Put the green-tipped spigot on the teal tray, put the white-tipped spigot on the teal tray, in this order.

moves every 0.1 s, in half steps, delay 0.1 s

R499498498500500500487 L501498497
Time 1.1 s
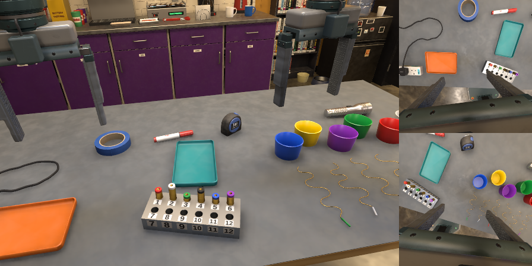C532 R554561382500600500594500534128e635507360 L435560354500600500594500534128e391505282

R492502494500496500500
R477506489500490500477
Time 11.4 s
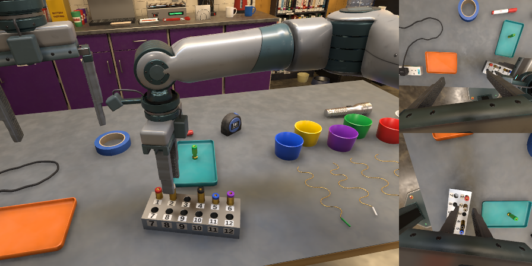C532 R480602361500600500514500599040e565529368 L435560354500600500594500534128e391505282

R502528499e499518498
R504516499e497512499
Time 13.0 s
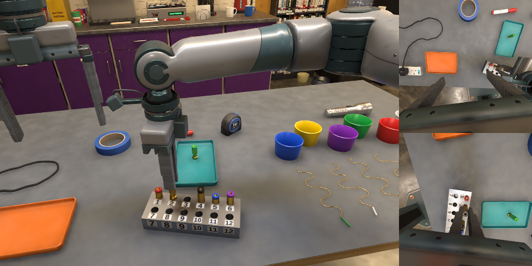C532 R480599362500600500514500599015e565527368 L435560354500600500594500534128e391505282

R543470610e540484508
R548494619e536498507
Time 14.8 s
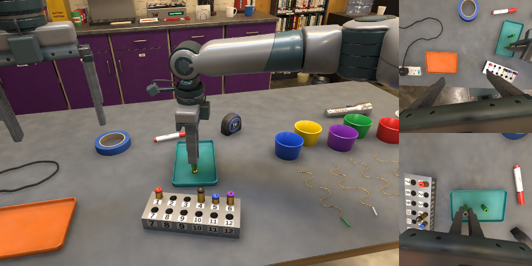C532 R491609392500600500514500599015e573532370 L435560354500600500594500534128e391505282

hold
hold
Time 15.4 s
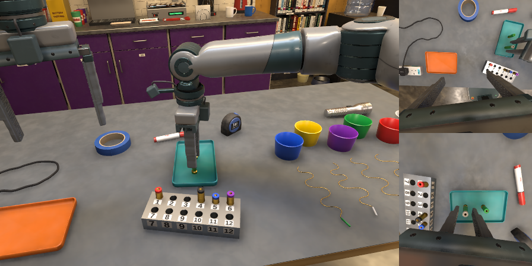C532 R491609392500600500514500599040e573532370 L435560354500600500594500534128e391505282

R503438497
R504416494
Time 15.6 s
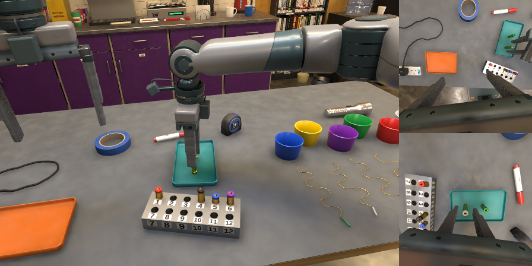C532 R491607392500600500514500599060e574531370 L435560354500600500594500534128e391505282

R511400484
R524398471e522442503
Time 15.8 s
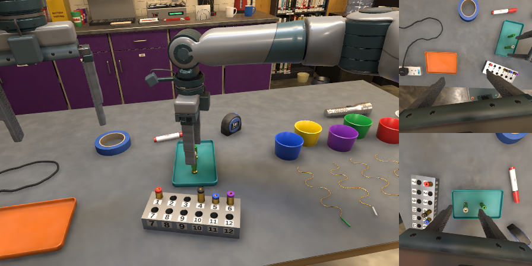C532 R492600392500600500514500599080e574528370 L435560354500600500594500534128e391505282

R535412454
R545428447
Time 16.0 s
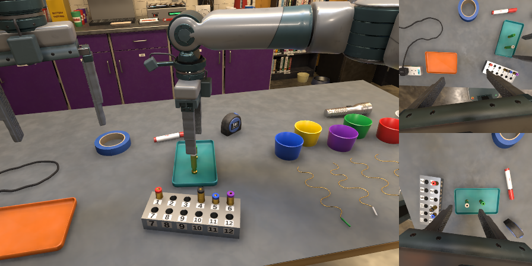C532 R493591390500600500514500599080e576522370 L435560354500600500594500534128e391505282

R540452449
R532470462
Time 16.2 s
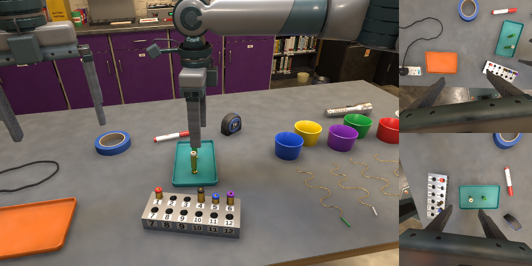C532 R497584385500600501514500599080e581518371 L435560354500600500594500534128e391505282

R520486477
hold
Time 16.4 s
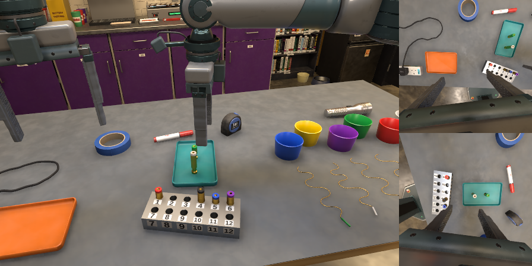C532 R500581382500600501514499599080e584516371 L435560354500600500594500534128e391505282

hold
hold
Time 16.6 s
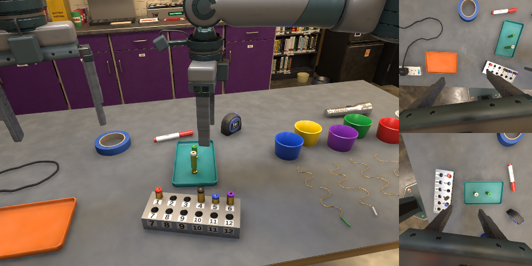C532 R501580381500600500514500599080e585516371 L435560354500600500594500534128e391505282

hold
hold
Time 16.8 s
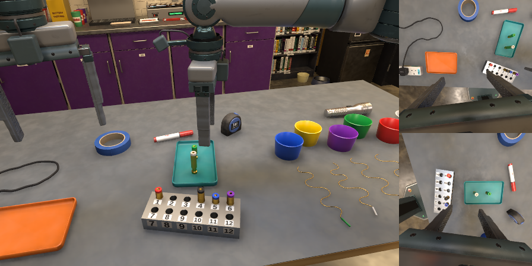C532 R501580381500600500514500599080e585516371 L435560354500600500594500534128e391505282

hold
hold
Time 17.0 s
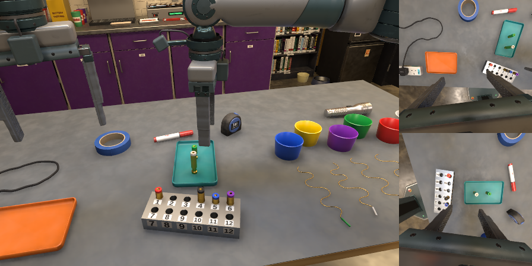C532 R501580381500600500514500599080e585516371 L435560354500600500594500534128e391505282

hold
hold
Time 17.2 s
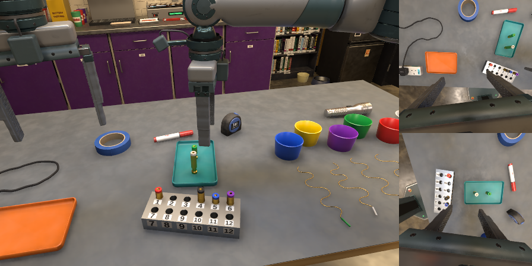C532 R501580381500600500514500599080e585516371 L435560354500600500594500534128e391505282

hold
hold
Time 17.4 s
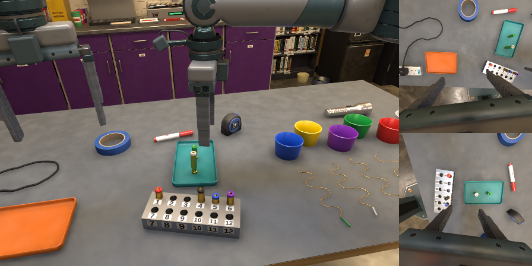C532 R501580381500600500514500599080e585516371 L435560354500600500594500534128e391505282

done
